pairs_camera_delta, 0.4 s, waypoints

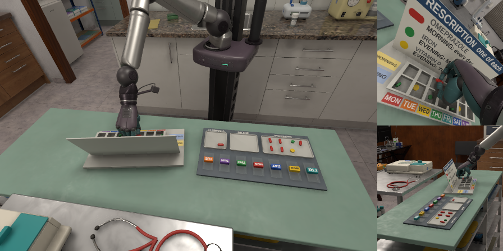R -203 49 769, 5 72 69, -6 69 -72, 0, tips 18 35 106, 19 56 107, 7 44 67, -10 41 60, -22 41 55. Base. Camera 1414, -4 -72 -69

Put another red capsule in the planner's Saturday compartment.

position x=-104 y=+5 z=+3 rotation rx=+0.4 ry=+4.5 rz=+4.8 grip=-1 thumb thumb_x=+0 thumb_y=+2 thumb_z=-1 index index_x=+1 index_y=-2 index_z=+0 middle middle_x=+0 middle_y=+0 middle_z=+0 ring ring_x=+0 ring_y=+0 ring_z=+0 little little_x=+0 little_y=+0 little_z=+0 | base forward=+0 left=+0 turn_left=+0.0
